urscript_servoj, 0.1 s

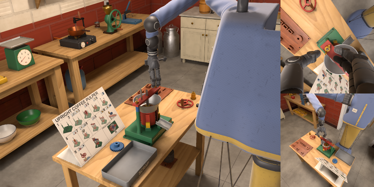R joints 111 52 -121 127 -71 1 29, 595 -295 282, 0 0 -100, -68 73 0, 40, tips 0 -32 176, 15 30 178, -15 31 178. Torso joints 801. Base. Camera -177 1094 1057, 47 -75 -47, -86 -50 -6
servoj([1.9372, 0.9068, -2.1167, 2.2213, -1.2396, 0.0198, 0.5100])
rq_move(188)
set_thumb([0.000, -0.032, 0.176])
set_index([0.015, 0.030, 0.178])
set_middle([-0.015, 0.031, 0.178])
set_torso([0.801])
set_base([0.000, 0.000, 0.0000])

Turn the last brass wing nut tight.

servoj([1.9479, 0.8774, -2.1240, 2.2306, -1.2247, 0.0271, 0.3094])
set_torso([0.800])
set_base([0.000, 0.000, -0.0005])
